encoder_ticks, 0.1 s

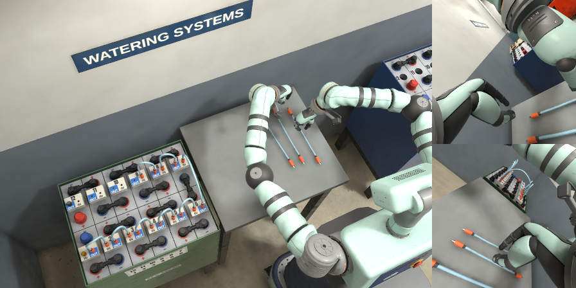R joints 93 43 -72 85 122 -74 6, 529 -13 990, -7 -12 -99, 26 96 -14, 4, tips 13 27 104, 13 52 105, 6 37 62. L joints 87 28 -50 48 124 -72 -23, 656 -1 1016, 4 -24 -97, -32 92 -24, 5, tips 13 -27 104, 13 -52 106, 5 -37 62. Torso joints 229. Base. Camera -15 630 2394, 39 -20 -90, -42 -91 2
3109,2532,1231,3015,3434,1207,2117,4,13,27,104,13,52,105,6,37,62,3036,2366,1480,2594,3460,1226,1786,5,13,-27,104,13,-52,106,5,-37,62,229,0,0,2048

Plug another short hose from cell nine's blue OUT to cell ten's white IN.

3076,2482,1248,2927,3530,1165,2052,5,12,27,105,13,52,105,6,36,63,3010,2363,1473,2620,3399,1262,1707,5,13,-27,104,13,-52,105,5,-37,62,229,0,0,2048
